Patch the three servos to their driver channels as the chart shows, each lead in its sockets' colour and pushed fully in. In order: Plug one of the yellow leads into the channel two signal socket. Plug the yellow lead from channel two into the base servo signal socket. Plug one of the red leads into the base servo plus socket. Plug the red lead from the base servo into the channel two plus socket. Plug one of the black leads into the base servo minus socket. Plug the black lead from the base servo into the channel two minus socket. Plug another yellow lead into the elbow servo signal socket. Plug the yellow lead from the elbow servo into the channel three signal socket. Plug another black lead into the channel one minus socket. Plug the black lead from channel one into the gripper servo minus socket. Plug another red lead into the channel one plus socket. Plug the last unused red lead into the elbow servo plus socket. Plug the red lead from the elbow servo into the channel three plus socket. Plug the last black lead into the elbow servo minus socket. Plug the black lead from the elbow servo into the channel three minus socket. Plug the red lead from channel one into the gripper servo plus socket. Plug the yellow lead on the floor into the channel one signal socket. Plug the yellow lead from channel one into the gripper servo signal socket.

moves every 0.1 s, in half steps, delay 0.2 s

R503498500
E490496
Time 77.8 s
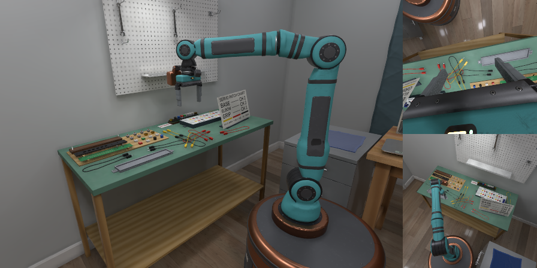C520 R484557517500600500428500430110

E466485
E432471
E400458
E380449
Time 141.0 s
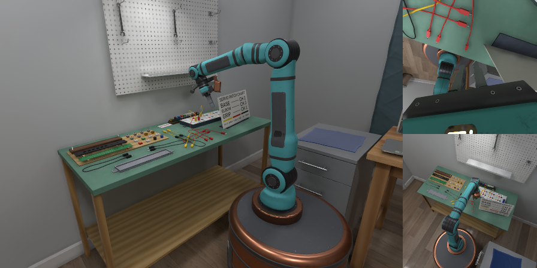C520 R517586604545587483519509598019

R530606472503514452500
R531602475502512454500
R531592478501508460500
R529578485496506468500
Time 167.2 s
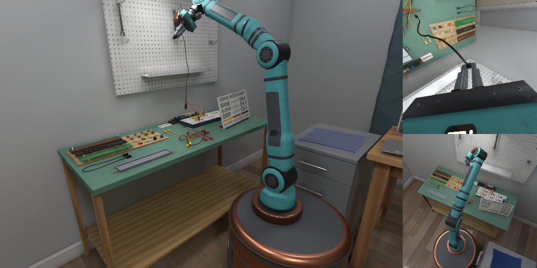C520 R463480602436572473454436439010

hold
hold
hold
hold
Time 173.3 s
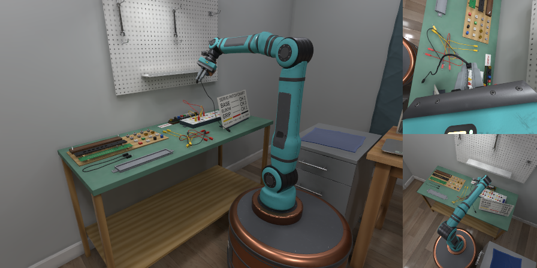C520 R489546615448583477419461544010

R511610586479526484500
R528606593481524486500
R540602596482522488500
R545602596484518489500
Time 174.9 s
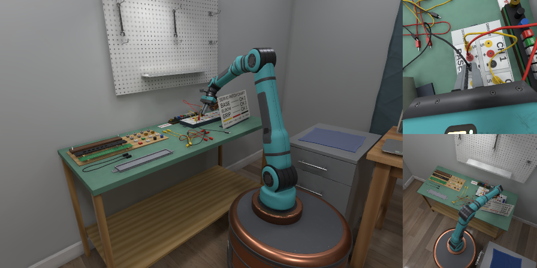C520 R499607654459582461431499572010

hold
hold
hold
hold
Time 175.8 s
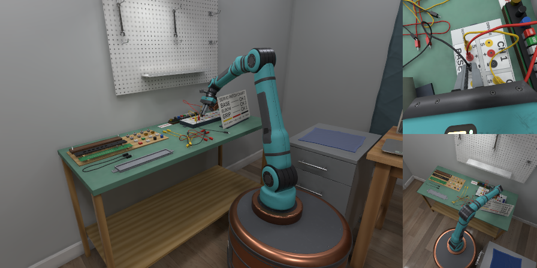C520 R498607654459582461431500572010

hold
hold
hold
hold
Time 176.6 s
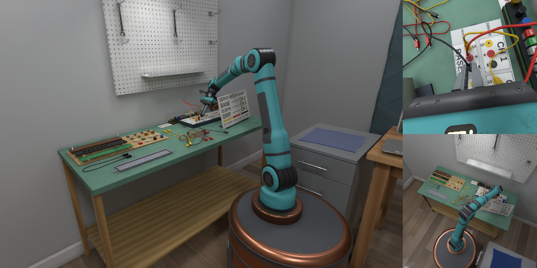C520 R498607654459582461431500572010

R501508499
R500512497
R500512497
R500514497
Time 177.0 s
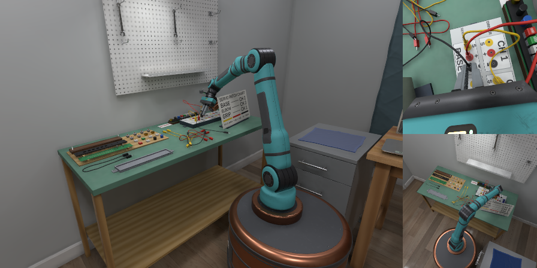C520 R498609654459583461431500572010

R500514497
R499516499
R499518499
R500518497
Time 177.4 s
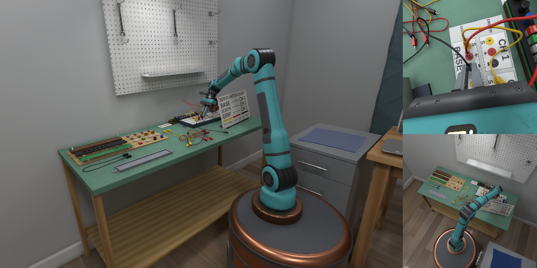C520 R498610654459582461431500572010

R500522497
R500524497
R500520497
R500498497500500500500
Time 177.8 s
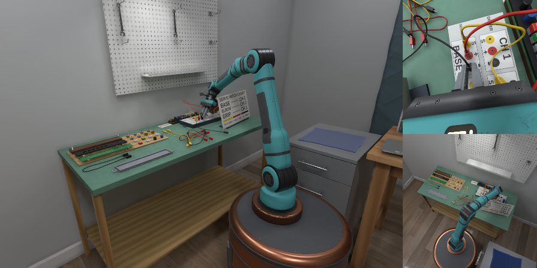C520 R498612654459582461431500572010

R500498497501500499500
hold
hold
hold
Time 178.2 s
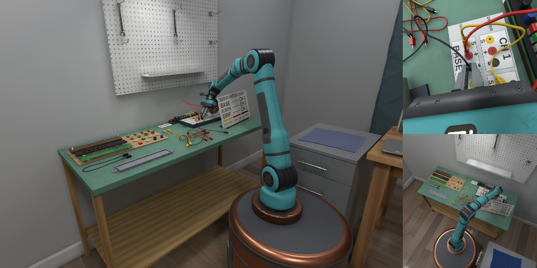C520 R498612654459582461431500572010

hold
R500498497501500499510
R500498497501500499509
hold
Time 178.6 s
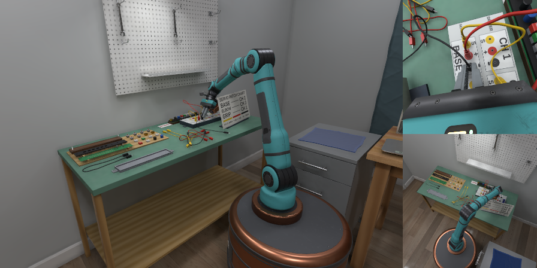C520 R498612654459582461431500572020

hold
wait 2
R503478500503500500500
R508456500506502503500
R513426496511504503500
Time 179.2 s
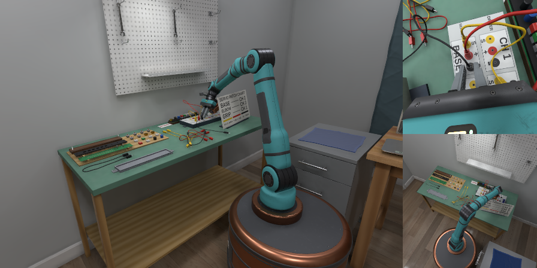C520 R498612654459583461431500572019

R515402487514504500500
R518386473514508491500
R520378461512512481500
R521378448510516471500
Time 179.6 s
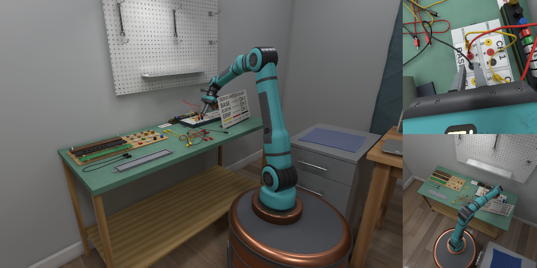C520 R500601653458584467432495573019

R521382438510520466500
R522398429509524463500
R524414424509526461500
R524432423507526460500
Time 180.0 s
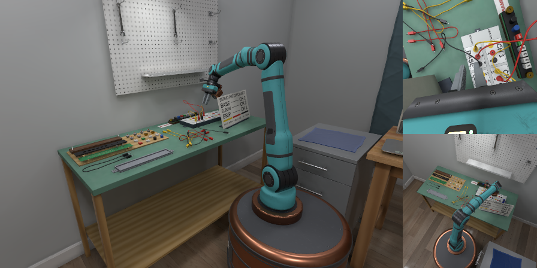C520 R504582646469592475439501579019

R523450421507526459500
R524466425505526458500
R524480426507526460500
R525492427508526459500
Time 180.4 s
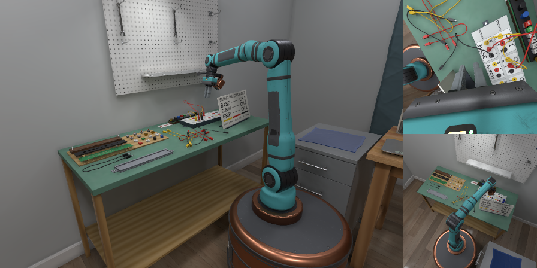C520 R507572633487598482452509587019

R525504428508526460500
R525516430509526458500
R526526435509526458500
R526536437509524457500
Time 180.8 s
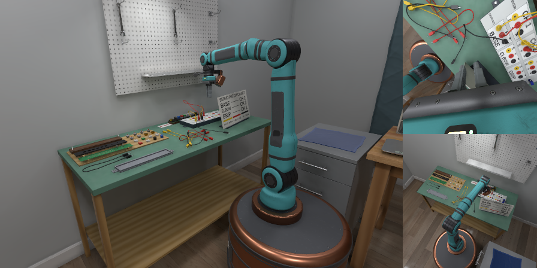C520 R511571622507599487468514594019

R526544441511522457500
R526552444511520457500
R527558446513518458500
R528564451514518455500
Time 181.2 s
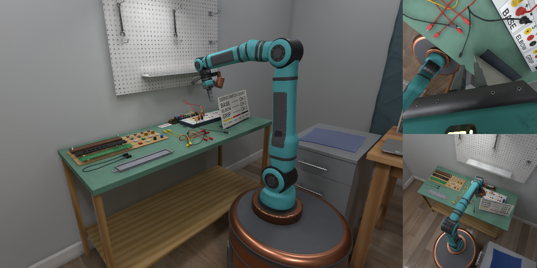C520 R515577612528595490485514598019

R530570455514516455500
R532578460513514455500
R533582463513512454500
R534588466512510454500
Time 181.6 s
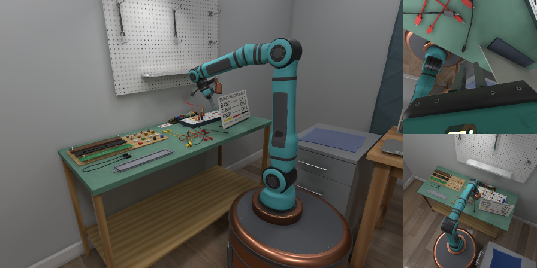C520 R520588605550587494497509600019

R535590471513510454500
R535588476510508458500
R535582482508506461500
R531570488502504470500
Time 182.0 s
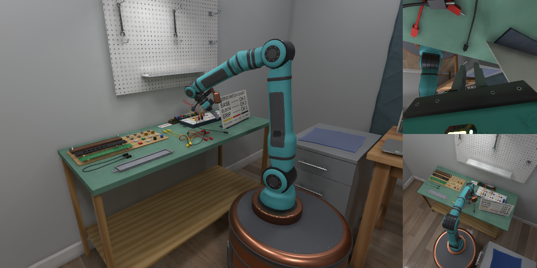C520 R525602600570572496505501600019

R529556492498504478500
R522538494497502486500
R514520497
hold
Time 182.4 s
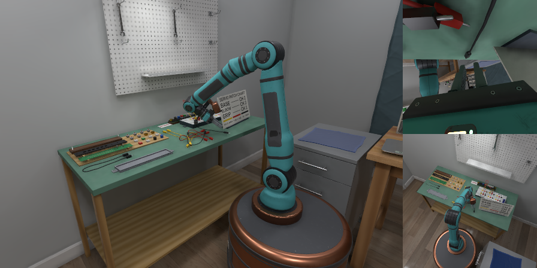C520 R530613598581559495507499600019

R504502500
R502500500
hold
hold
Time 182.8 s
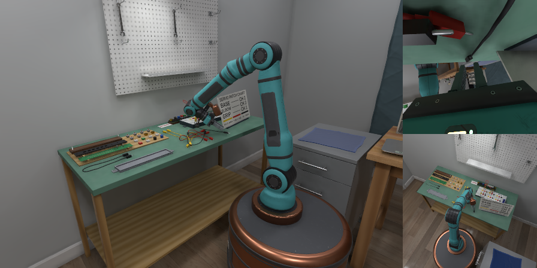C520 R531616598582557494507500600019

hold
hold
R502498500
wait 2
R514512499498500500512
R526522498498500502500
R530528497
R528524497
R520516498
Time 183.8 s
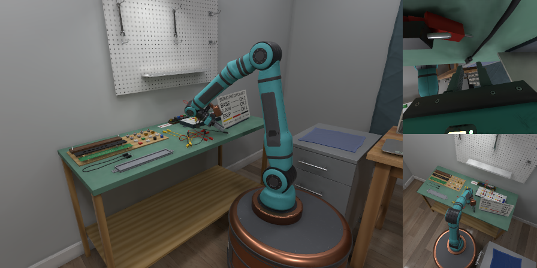C520 R533618598582558494507500600031

hold
hold
hold
hold
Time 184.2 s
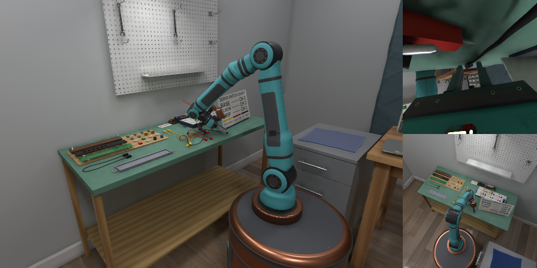C520 R536621597581558494507501600031

hold
R500500500500500500469
hold
hold
R502498498
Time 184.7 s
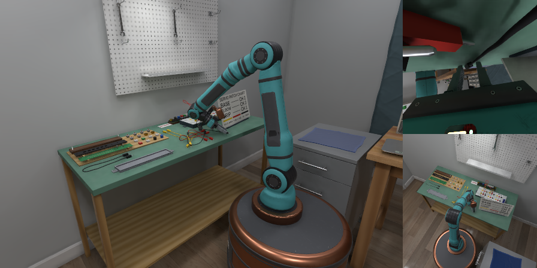C520 R536621597581558494507501600010

hold
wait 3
R494480501505498506504
R482460504507498509500
R461436510510496519500
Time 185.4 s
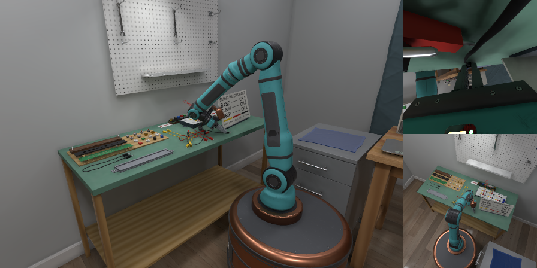C520 R536621597581558494507501600010

R441424515510494525500
R423416519505492536500
R413414521499492542500
R407416522495490546500
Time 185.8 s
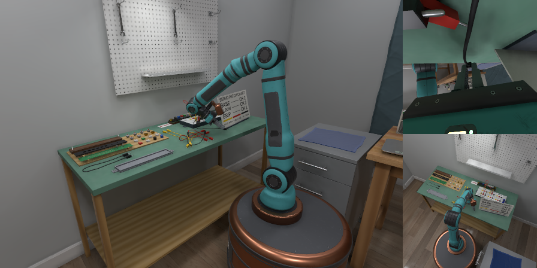C520 R529611599575566499505496600010

R407416525493488548500
R407418528490486550500
R407418531489486550500
R410418537490486552500
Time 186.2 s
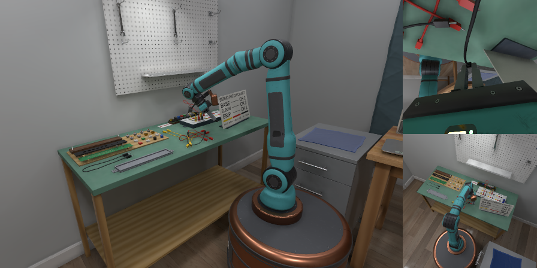C520 R514598603556583500500500600010

R411418545491486552500
R416418557492486552500
R422418567493486552500
R429418580496488552500
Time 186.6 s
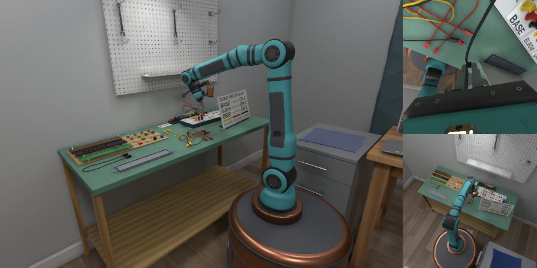C520 R500586609532595498492504600010

R439420594498488552500
R453428611499492552500
R468440627500492551500
R488464638500496549500
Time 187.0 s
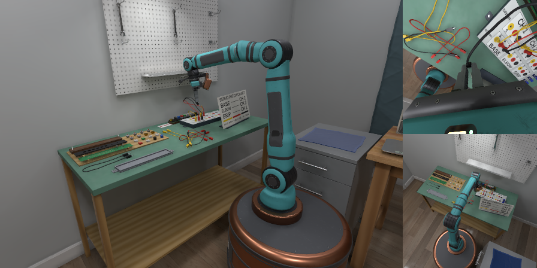C520 R488573622505600497483504599010

R510488642500498545500
R530516638498502540500
R546536632496504538500
R557556622497504536500
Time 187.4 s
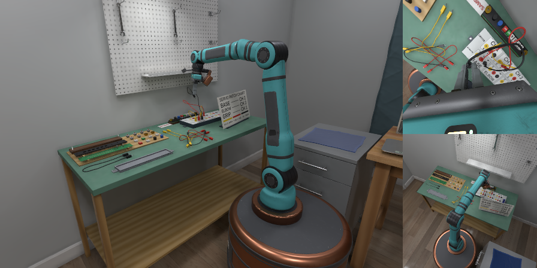C520 R486568643479598495480500598010

R565566613497506534500
R569574607498508532500
R568578601500508531500
R568584598501510531500
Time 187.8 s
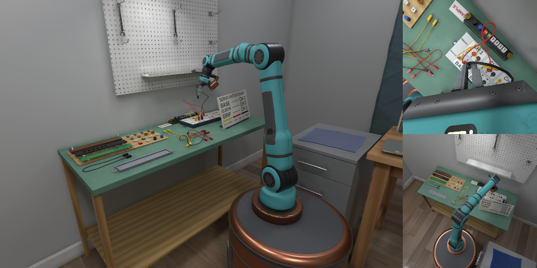C520 R495576662460591493482499598010

R564588590501510529500
R550592569500510526500
R532594545499506520500
R517586522496504514500
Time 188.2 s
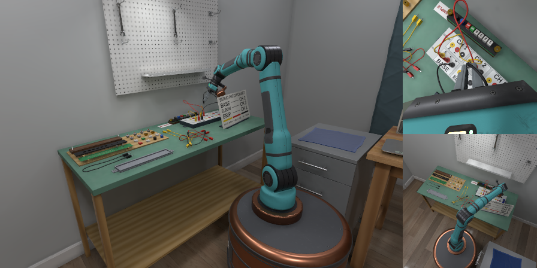C520 R505590678445583495487497599010

R507572507495502505500
R502548500
R500528498496500500500
hold
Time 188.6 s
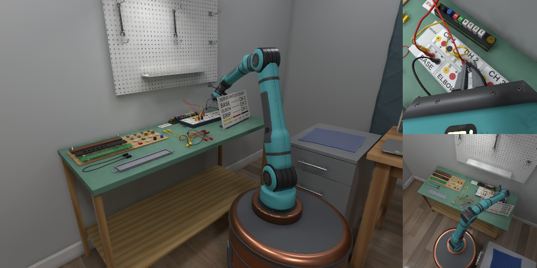C520 R508604683439579495490499599010

hold
hold
hold
hold
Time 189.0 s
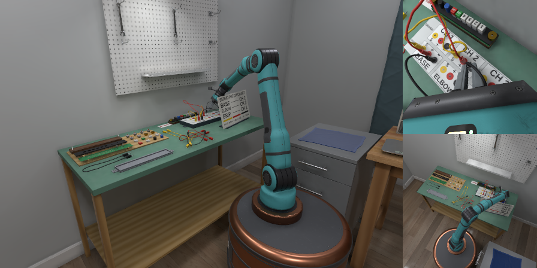C520 R508606683439579494490500599010

hold
R498496496
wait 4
R500498496500500498490
R498502496
R498504496500500496500
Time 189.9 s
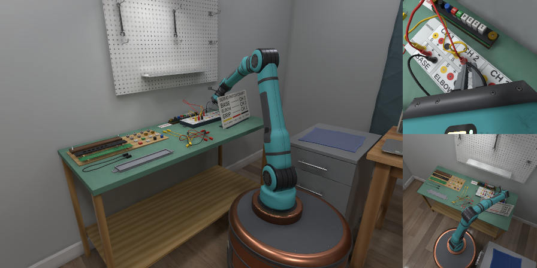C520 R508606682439579494490500599010

R498508498
R498510498
R500512498
R500514498
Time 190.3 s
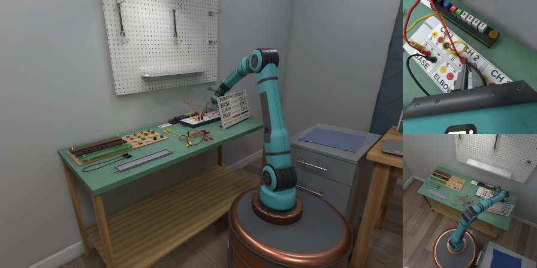C520 R508608682440580494490500599010

R500518498
R500522498
R500498498500500500500
R498498498500500496500
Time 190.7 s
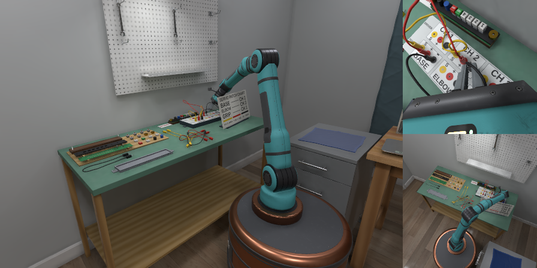C520 R508608682439579494490500599010

R498498498500500496500
hold
hold
hold
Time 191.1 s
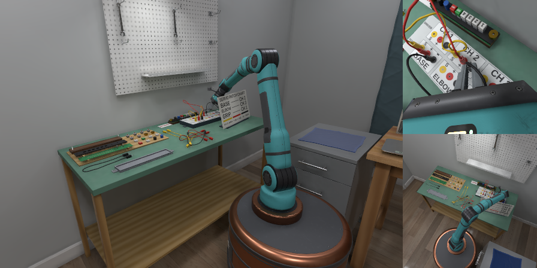C520 R508608682440580494490500599010

hold
R500500498500500498500
R500502498
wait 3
R498504498
R500504498
hold
R500502500
R502502498
R500504496
hold
R499502494
R498502496
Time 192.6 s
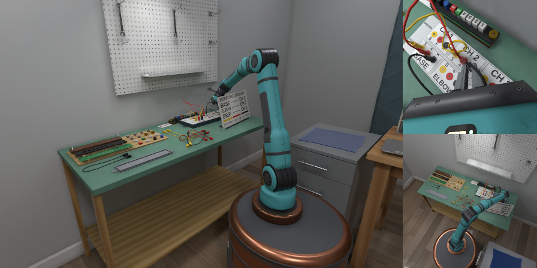C520 R508608682440579494490500599010

R496504498
hold
hold
R498502500
